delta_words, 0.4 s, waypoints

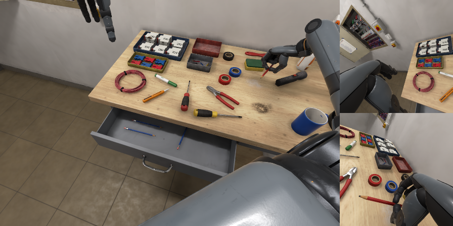R 433 492 589, -13 99 -6, -48 -1 88, 0, tips 17 35 108, 24 51 110, 6 44 67, -13 42 59. L -171 228 450, 0 100 0, 45 0 -89, 96, tips 17 13 122, 29 -106 123, 6 -107 125, -18 -107 121. Camera 1518, 0 81 58, 100 0 0

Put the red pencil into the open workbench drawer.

R left 80 down 5 near 33 tipaway 1 cw 5t502504498i500495496m500500500r500500499 L up 1 tipaway 0
